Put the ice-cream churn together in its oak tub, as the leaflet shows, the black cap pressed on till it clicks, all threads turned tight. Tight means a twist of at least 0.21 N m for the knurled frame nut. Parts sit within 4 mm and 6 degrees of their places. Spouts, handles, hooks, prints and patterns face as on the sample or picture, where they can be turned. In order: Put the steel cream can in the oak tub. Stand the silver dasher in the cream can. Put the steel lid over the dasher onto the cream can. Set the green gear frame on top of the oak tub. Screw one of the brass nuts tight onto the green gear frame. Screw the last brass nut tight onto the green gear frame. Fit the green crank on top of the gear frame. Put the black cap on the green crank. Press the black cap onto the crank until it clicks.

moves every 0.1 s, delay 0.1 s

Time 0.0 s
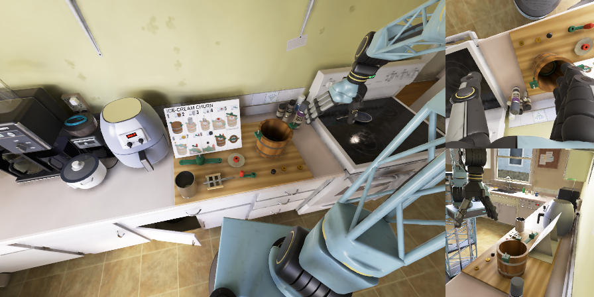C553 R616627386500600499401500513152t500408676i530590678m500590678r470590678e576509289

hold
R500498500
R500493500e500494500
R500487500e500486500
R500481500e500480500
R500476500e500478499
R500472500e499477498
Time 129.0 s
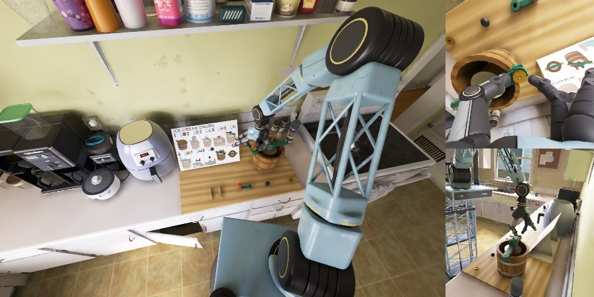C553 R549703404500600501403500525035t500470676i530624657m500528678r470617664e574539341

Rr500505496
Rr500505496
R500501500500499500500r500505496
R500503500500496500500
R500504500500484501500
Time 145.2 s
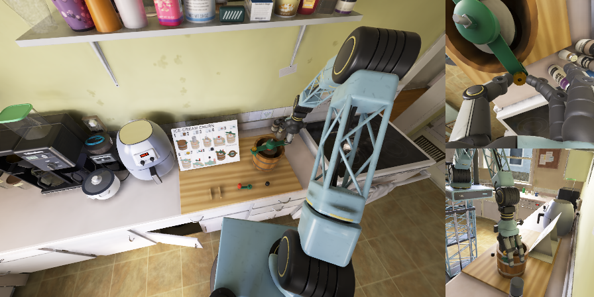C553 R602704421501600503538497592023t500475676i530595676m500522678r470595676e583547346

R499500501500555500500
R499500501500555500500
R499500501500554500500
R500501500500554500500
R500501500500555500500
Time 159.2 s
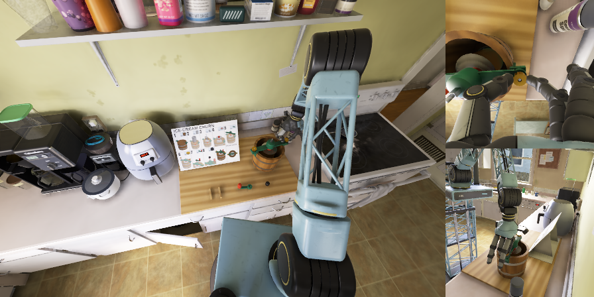C553 R601705421503600500599497511023t500476676i530599674m500523678r470599675e566549352

R500500501500554500500
R500500501500554500500i500498501r500498501
R500500501500553500500
R500500500500552500500
R501500500500552500500
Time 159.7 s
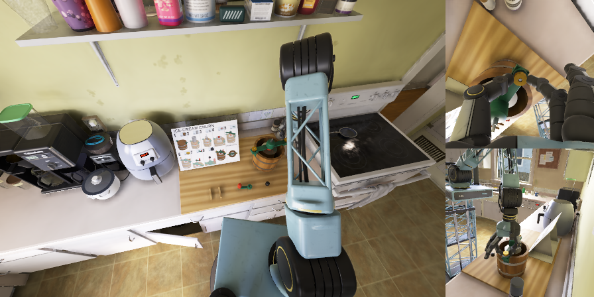C553 R601705422501600497566497425023t500476676i530596676m500523678r470597676e552554356

R501500500500552500500
R500500500500551500500
R500499500500551500500
R500500500500551500500
R500500500500538500500
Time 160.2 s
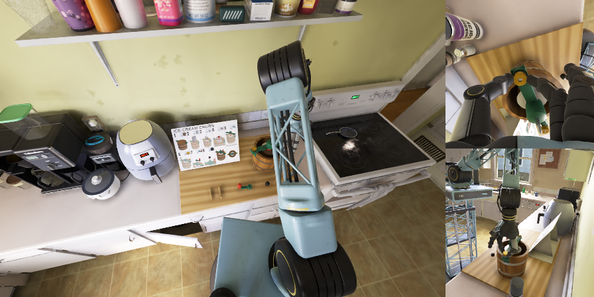C553 R602705422499600497479497402023t500476676i530596676m500523678r470596676e541561360

R500499500500518500500
hold
R500500500500500500500
Ri500499500r500499500
R500499500500498500500t500503499m500495498
R500499500500495500500t500499500i500501500m500500501r500501500
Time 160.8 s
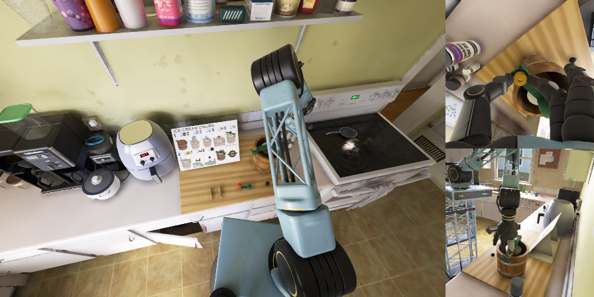C553 R602705422498600497455497411023t500476676i530595676m500523678r470596676e538564361

R500499500500483500500i500501500m500501500r500501500
R500499500500466500500t500499500
R500499499500454500500t500499500m500501499
R500500499500450500500t500498500m500502500
R500500500500449500500t500496500m500504500
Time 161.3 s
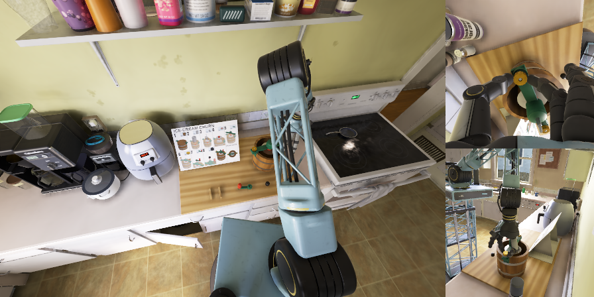C553 R602705422499600497496497400027t500475676i530596676m500525678r470597676e542560360

R499500500500448500500t500496500
R499499500500448500500i500505497m500501500r500505497
R500499499500448499500i500515491r500515491
R500499499500449499500i500517490r500521487
R500500499500449500500i500518488r500519487
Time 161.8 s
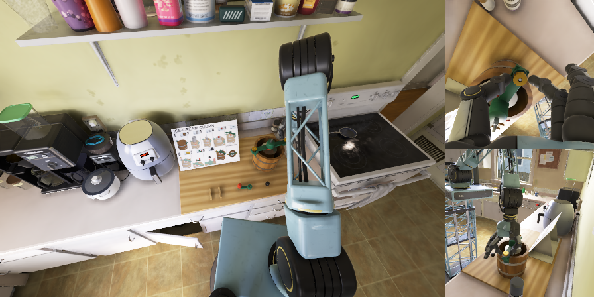C553 R601704422503600497578496438034t500470676i530601674m500528678r470601674e553554356

R500500499500448500500i500515489r500514489
R501500500500446500500i500511491r500509493
R500500500500446500500i500508494r500506495
R500500500500446500500
R500499499500447500500r500501499
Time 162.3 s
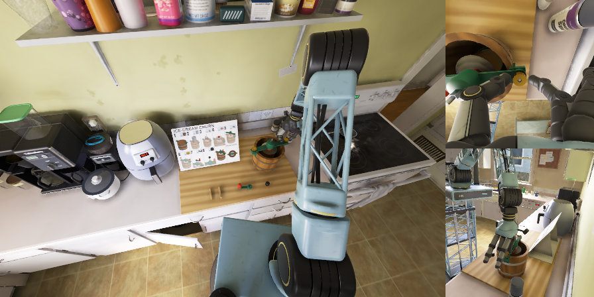C553 R601705422504600501596496528034t500470676i530622659m500528678r470624658e566549352

R500500499499447500500
R500500499499447500500
R501500500500446500500
R501500499500446500500
R501500499500447500500
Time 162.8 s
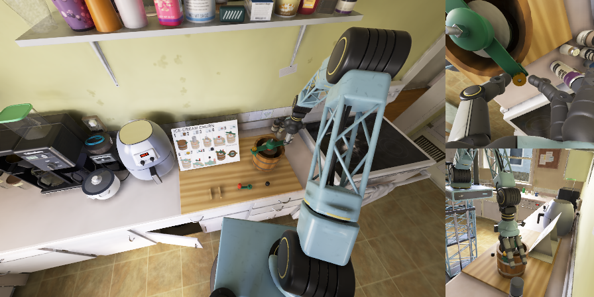C553 R601705421502600503530497595034t500470676i530625657m500528678r470624657e581547347

R500500500500447500500
R500500501500446501500
R501500500499446500500
R501500499499448500500
R500500500500450500500
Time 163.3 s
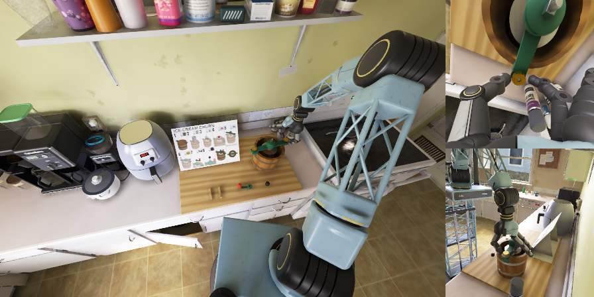C553 R601705422499600503438497578034t500470676i530625657m500528678r470624657e598549342

R500500500500466500500
R501500500500485500500
hold
R499500500
hold
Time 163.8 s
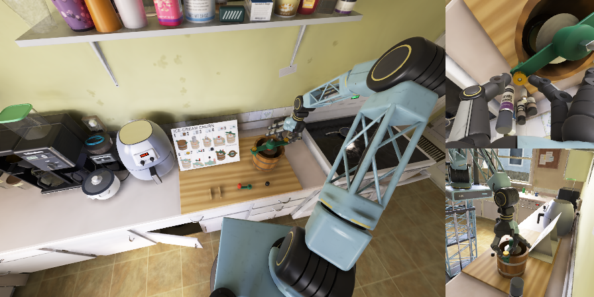C553 R602704422498600502408497538034t500470676i530624657m500528678r470624657e606552340

hold
R500500500500502500500t500503500m500497500
Rt500506500m500495500
R500500500500503501500m500495500
R500500500500505501500t500506500m500495500
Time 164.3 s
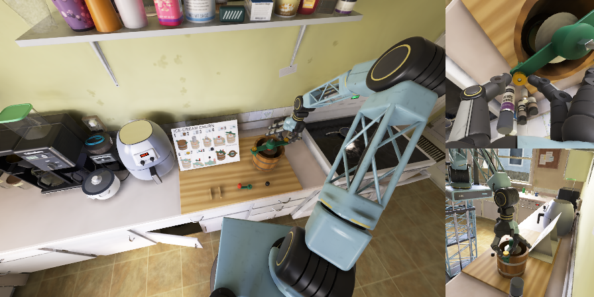C553 R601705422498600502408497540030t500472676i530624657m500526678r470624657e606552340

R500500500500507500500t500501500m500495500
R499500500500509500500t500502499m500497499
R499500500500514500500t500505498i500498502m500492497r500497503
R500500500500521500500t500509497i500494505m500489496r500493506
R500500500500535500500i500492507m500489496
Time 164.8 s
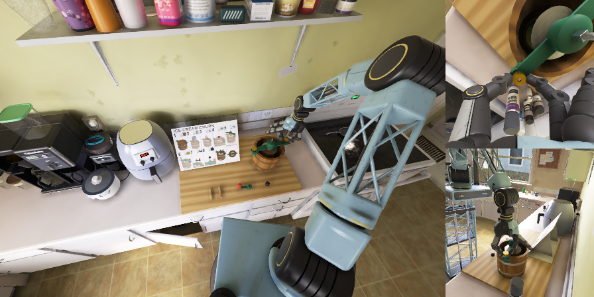C553 R601705422497600502416497553025t500474676i530624657m500522678r470624657e604551341

R499499500500547500500t500509497i500492507m500488496r500492506
R499499500500552500500i500492506r500492506
R499499500500553500500i500492506r500492506
R499499500500554500500i500493505r500492505
R499499500500554500500i500492505r500492505
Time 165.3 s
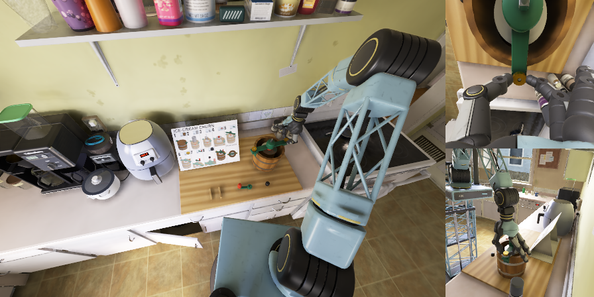C553 R601705422499600503479497598023t500475676i530613667m500522678r470613667e591548344

R499499500500554500500i500495503r500492505
R499499500500554500500i500496502r500492505
R499499500500554500500i500496502r500493504
R499499501500553500500i500495502
R499499501500553500500i500495503
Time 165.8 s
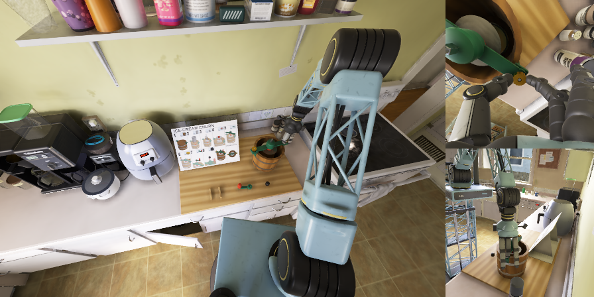C553 R601705421502600502570497571023t500475676i530605672m500522678r470601674e574548349

R499499501500554500500i500495503r500498501e472506509
R499499501500554500500i500495502r500498501
R499499501500554500500i500498501
R500499501500553500500
R500499501500553500500i500497501r500499500
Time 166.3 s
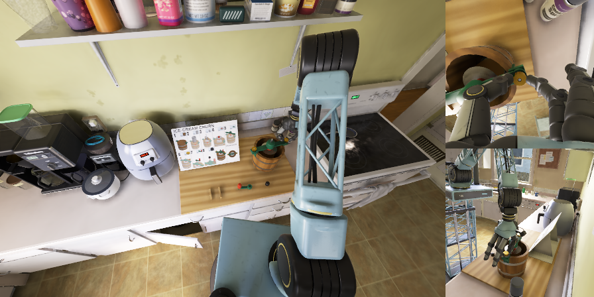C553 R601705421503600499598497482023t500475676i530597676m500522678r470598675e560551354

R500499501500553500500i500498501
R500499501500553500500
R500500500500552500500i500499500r500498501
R500500500500551500500
R500499500500551500500
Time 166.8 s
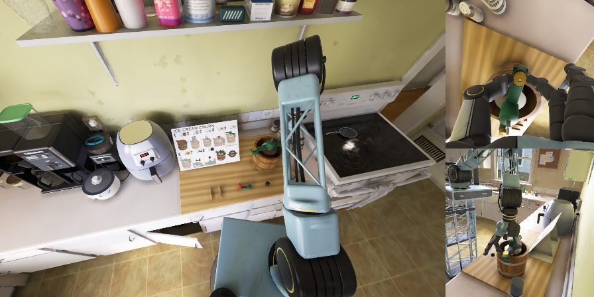C553 R602705421501600497542497409023t500476676i530596676m500523678r470597676e547557358

R500499500500552500500
R501500500500551500500
R500499500500538500500
R500499500500518500500
hold
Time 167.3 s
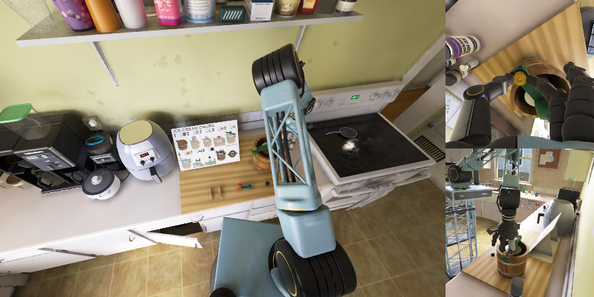C553 R602705422498600497458497409023t500476676i530595676m500522678r470595677e538563361

R500499500500500500500
hold
Rt500507498
R500499500500498500500t500503499m500494498
R500499500500495500500t500499500m500500501
R500499500500483500500m500501500
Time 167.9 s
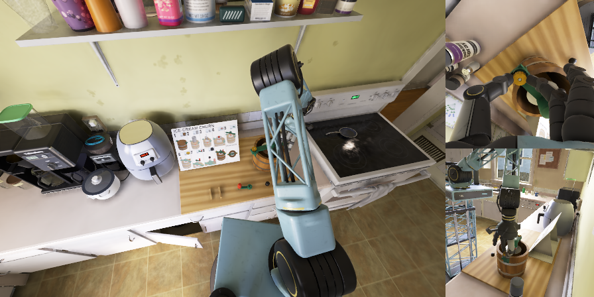C553 R602705422498600497456496410024t500476676i530595676m500523678r470595677e538564361

R500499500500466500500t500499500
R500499500500454500500t500499500m500501499
R500500500500450500500t500498500m500501500
R500500500500449500500t500496500m500504500
R500500499500448500500
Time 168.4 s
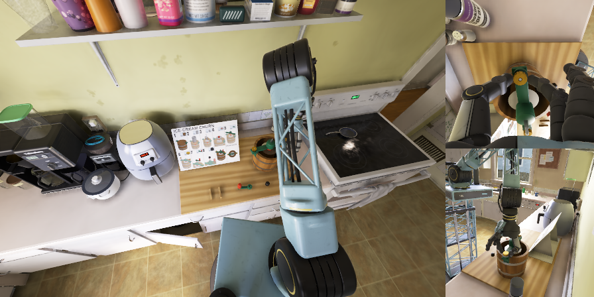C553 R602705422501600496524496403029t500473676i530595676m500526679r470595677e544559359

R500499500500448500500i500509496r500508496
R500499499500449500500i500517491m500500499r500517491
R499500500500449500500i500517491r500517490
R499500499500448500500i500516489m500499500r500516489
R500500499500447500500i500514489r500512491
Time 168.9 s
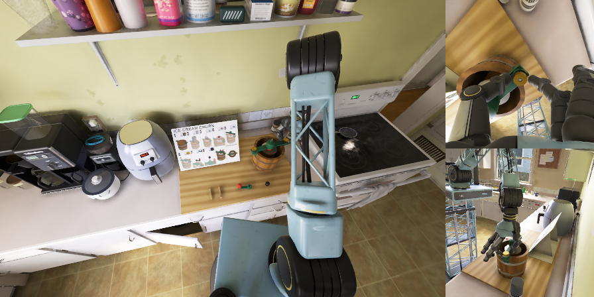C553 R601705422503600498592497462033t500470676i530610668m500527678r470610668e555553355

R501499499500447500500i500512491r500512490
R500500499500447500500
R500500500500446500500i500504497r500505496
R500500500500446500500i500501499r500503498
R501500499500447500500
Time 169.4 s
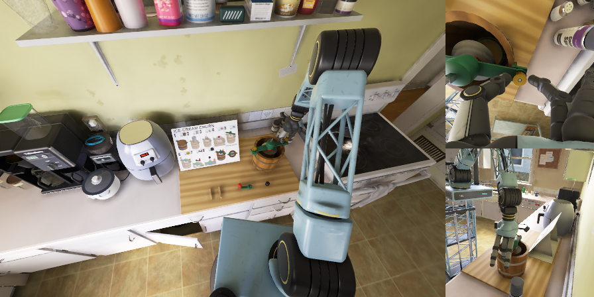C553 R601705422503600501583496555034t500470676i530624658m500527678r470624657e569548351

R501500499500447500500
R500499499500446500500
R500499500500446500500
R501500500500447500500
R501500500500447500500
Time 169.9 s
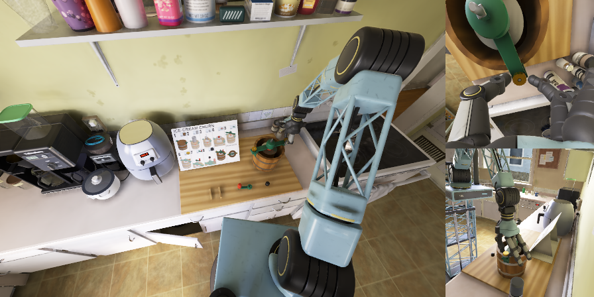C553 R601705422501600503501497600034t500470676i530624657m500527678r470625657e585547346

R501500500500446500500
R500500500499446500500
R500501500499448500500
R500501500500450500500
R501500500500466500500
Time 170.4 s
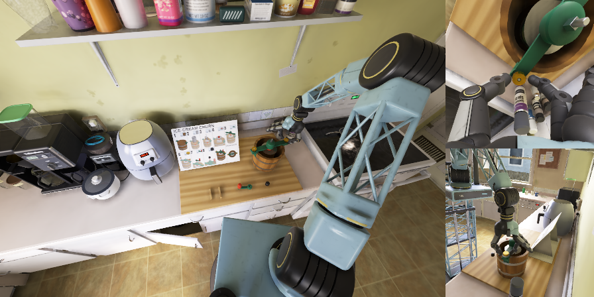C553 R601705422498600502419497558034t500470676i530624657m500527678r470625657e601550342

R500500500500485500500
R499500500
hold
Rt500501500m500498500
R500500500500502501500t500505500m500495500
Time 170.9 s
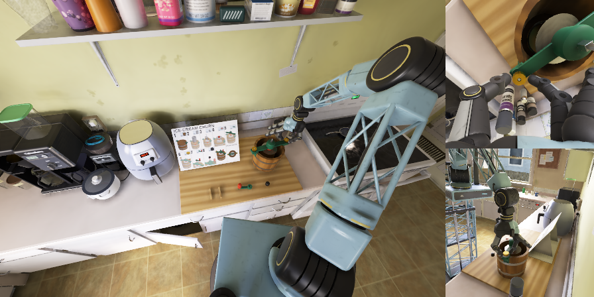C553 R601705422498600502408497538033t500470676i530624657m500527678r470625657e606552340

R500500500m500494500
R500500500500503500500t500505500m500494500
R500499500500505500500t500502500m500494500
R500500500500507500500t500502499m500496498
R500500500500509500500t500505498i500496503m500492497r500497502
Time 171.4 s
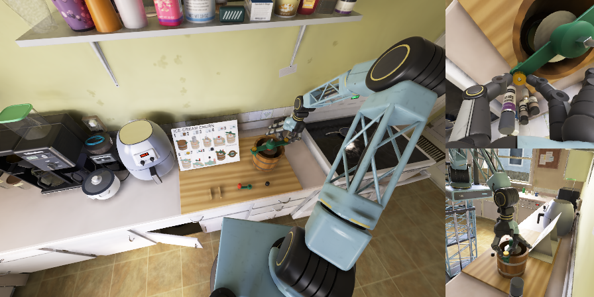C553 R601705422497600502410496544025t500474676i530624657m500522679r470625657e606552340

R500500500500513500500t500508497i500493506m500488495r500493506
R500499500500519500500i500492506r500492507
R500499500500531500500t500508498i500492506m500488496r500492506
R499499500500544500500i500492506r500492506
R499499499500552500500i500492505r500492506
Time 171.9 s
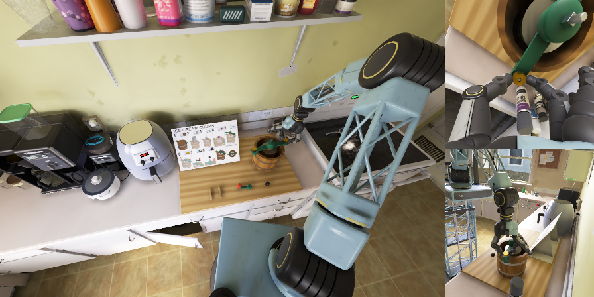C553 R601705422498600503434497575023t500475676i530615664m500521678r470615665e600550342

R499499500500554500500i500492505r500492505
R499499500500554500500i500492505r500492505
R499499500500554500500i500492505
R499499500500553500500t500508497i500492505r500494504
R499499500500553500500i500491504r500494503
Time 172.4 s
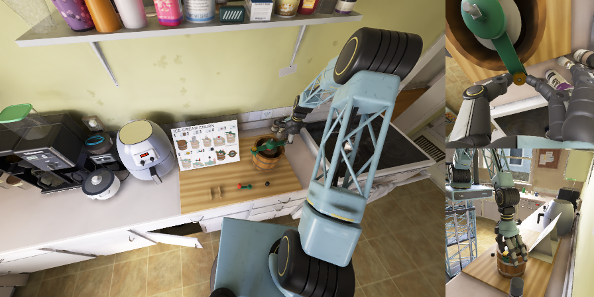C553 R601705421501600503525497597023t500475676i530604672m500521678r470605671e584547346

R499499500500554500500
R499499500500554500500i500495502r500498501
R499499500500554500500r500497501
R499499501500553500500
R499499501500553500500
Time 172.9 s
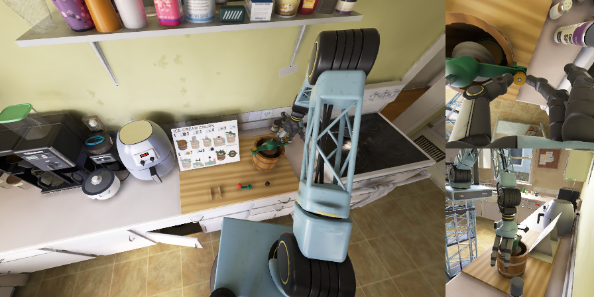C553 R601705421503600501594497534023t500475676i530595676m500522678r470599675e568549351

R499499501500554500500r500497501e474508508
R499499501500554500500
R500499501500554500500
R500499501500553500500
R500499501500552500500
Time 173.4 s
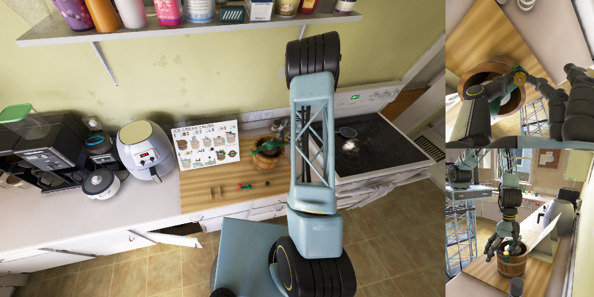C553 R602705422502600498581497441023t500476676i530595676m500522678r470595676e555553355

R500500500500552500500
R500500500500552500500
R500500500500551500500
R500499501500551500500
R500499500500551500500
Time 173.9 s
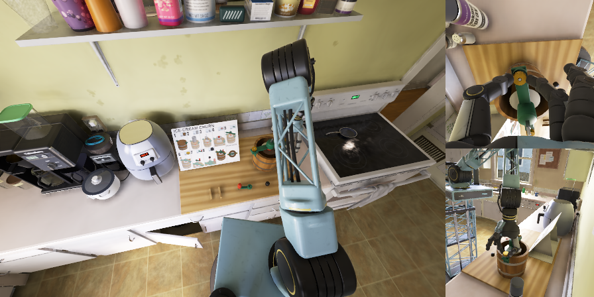C553 R602705422500600497501497400023t500476675i530595676m500522678r470595676e543559359

R500499500500542500500
R500500500500522501500
hold
R500499500500500500500
hold
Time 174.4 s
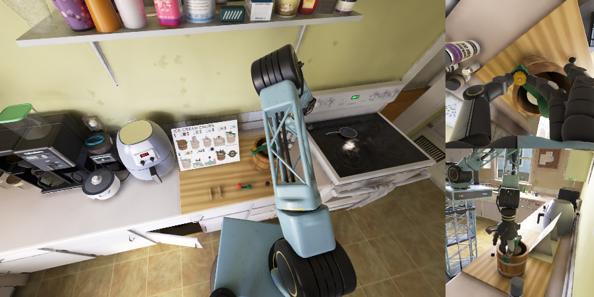C553 R602705422498600497455496411023t500476675i530595676m500522678r470595676e538564361

hold
R500499500500497500500t500504499m500492498
R500499500500491500500t500501500m500499500
R500499500500476500500t500499500m500501500
R500499500500460500500
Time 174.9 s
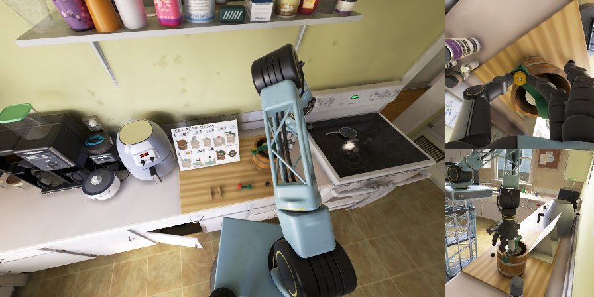C553 R602705422498600497463496407024t500475676i530595676m500523679r470595676e538563361

R500499500500451500500t500499500m500501500
R500500500500449500500t500498500
R500500500500449500500t500496499m500503499
R500500500500449499500t500496500m500503499
R500499499500449500500t500498500i500505498r500505497
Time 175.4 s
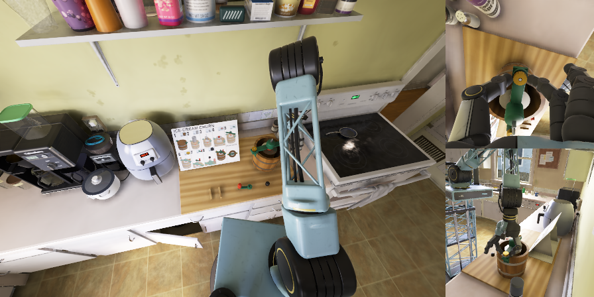C553 R602705422501600497548497412030t500472675i530595676m500526679r470595676e547557358

R499500499500448500500i500514493r500515492
R500499500500448500500i500520489r500520488
R500500499500448500500t500499500i500519488r500519488
R500500499500448500500i500515489m500499500r500516489
R500500499500447500500i500510492r500509493
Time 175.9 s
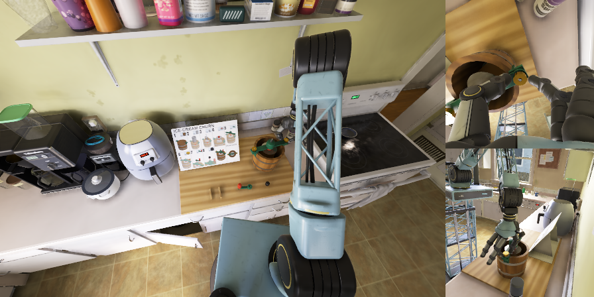C553 R601705422503600499599497488034t500471676i530615665m500528678r470615664e559551354

R500500500500446500500i500507494r500506495
R500499500500446500500r500503497
R501499499500446500500
R501500499500447500500i500501499
R501500499500447500500i500501499
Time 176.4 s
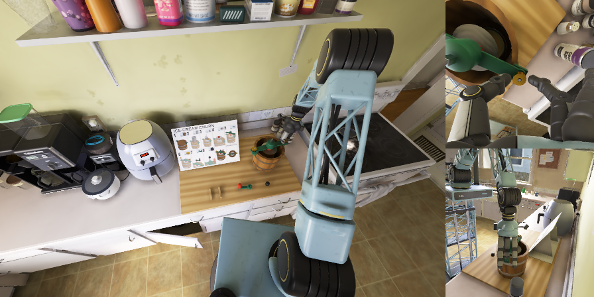C553 R601704422503600502565496576034t500470676i530624658m500527678r470624657e573548349

R500500500500447500500
R500500500500446500500
R501500500500446500500
R501500500500447500500
R501500499500447500500
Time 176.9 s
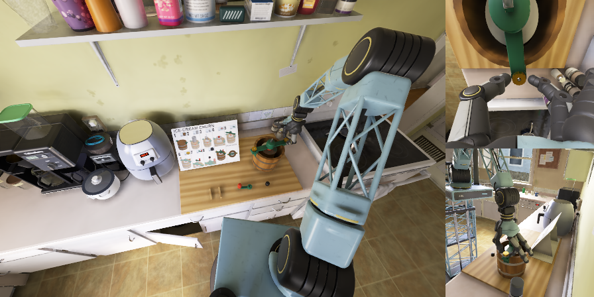C553 R601705422500600504474496597034t500470676i530625657m500527678r470624657e589548345

R500500499499447500500
R500500500499448500500
R500500501500455500500
R500500500500473500500
hold
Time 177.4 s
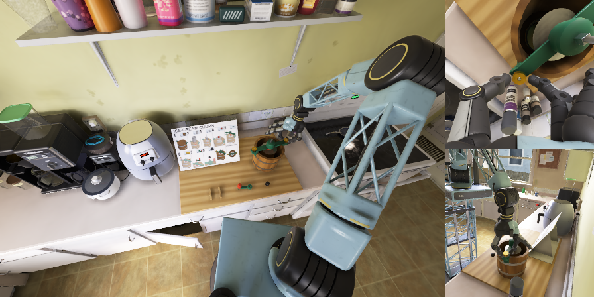C553 R601704422497600502409497541034t500470676i530625657m500527678r470624657e604551341

hold
hold
R501500500500502500500t500502500m500497500
R501500500500503500500t500504500m500495500
R500500500500504500500m500495500
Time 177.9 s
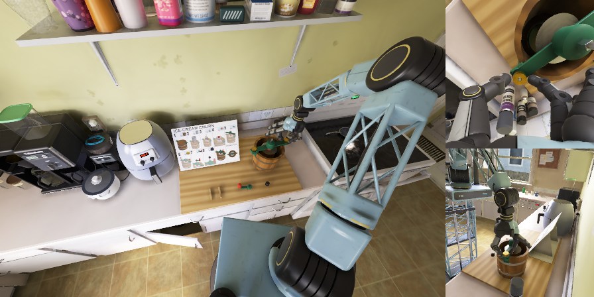C553 R601705422497600501408497540032t500471676i530625657m500526678r470624657e605552341

R499500500500504500500t500504500m500495500
R500500500500506500500t500504500m500495500
R500500500500509500500t500501501m500500499
R500500500500515500500t500502499i500499501m500495498r500499501
R500500499500521500500t500505498i500494505m500491496r500495504
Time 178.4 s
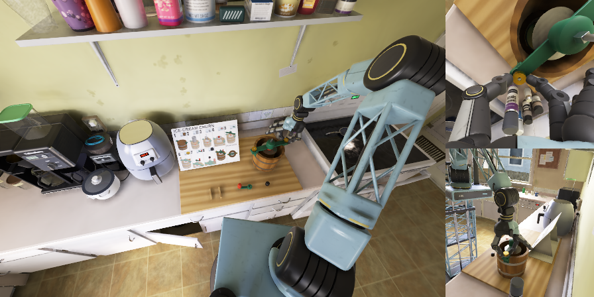C553 R601705422498600502414497551026t500474676i530625657m500523678r470624657e604551341

R500500499500534501500t500507497i500493506m500487496r500493506
R499500500501546501500i500492506r500492506
R499499500500552500500i500492506r500492506
R499499500500553500500i500492506r500492506
R499500500500553500500t500507498i500492505r500492505
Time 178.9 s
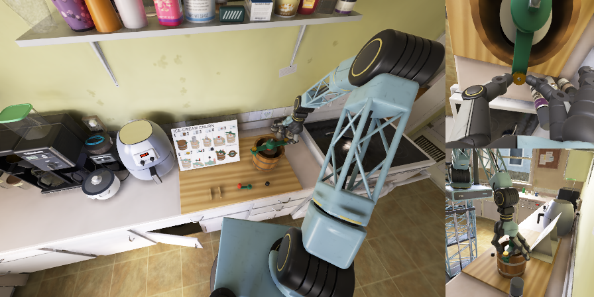C553 R601705422499600503470497595023t500474675i530615664m500521678r470615664e594548344

R499499499500553500500i500492505r500492505
R499499499500553500500i500492505r500492505
R499499500500553500500i500492505r500492505
R499499500500540500500i500492505r500492504
R499499500500519500500i500491504r500491504
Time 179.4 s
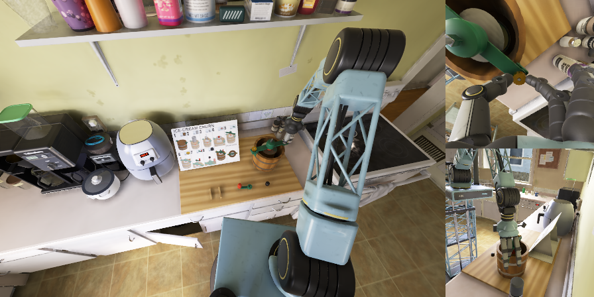C553 R602705422502600503560497580023t500475675i530603672m500521678r470603672e577547348

Ri500493503r500493504
R499499500500500500500
hold
Ri500499501m500489496
R499500500499499500500t500503499m500495498
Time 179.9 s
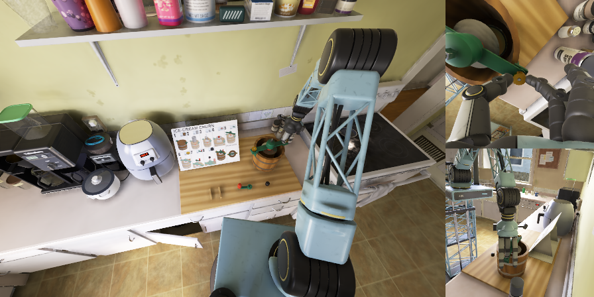C553 R602705421502600502567497574023t500475675i530596675m500521678r470595676e574548349

R499500500498498502500t500499500i500501500m500499500r500501499
R500501500497497502500i500500499m500501500
R500503500498497501500t500499500
R500504500t500499500m500501500
R499503500500499500500t500498500i500501500m500501500
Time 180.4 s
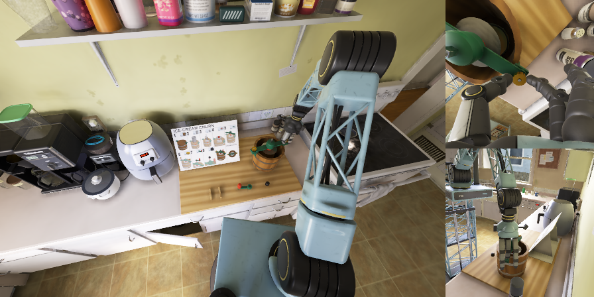C553 R601705422501600499565500576026t500474675i530595675m500523678r470596676e576549350

R500503500t500496500m500503499
Rt500495500
Rt500494501m500502500
hold
Rt500494502i500508496m500501501r500508496
R500501499t500500501i500529481m500497500r500529481
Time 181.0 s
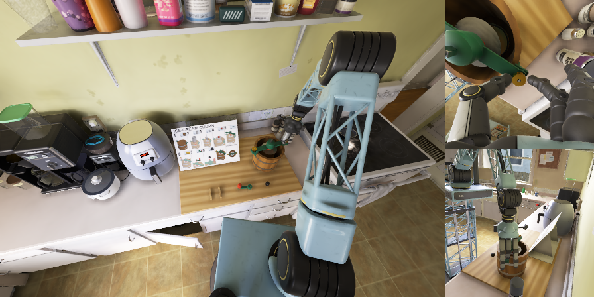C553 R602705422500600499564500576031t500472674i530596675m500526678r470596676e576549350

R500499500500501500500t500502501m500495500
R500498500500502500500t500503501
R500499500500503500500t500503501i500507494m500495500r500507494
R500499500500503500500t500499500m500495500
R500500500500504500500t500501499m500498499
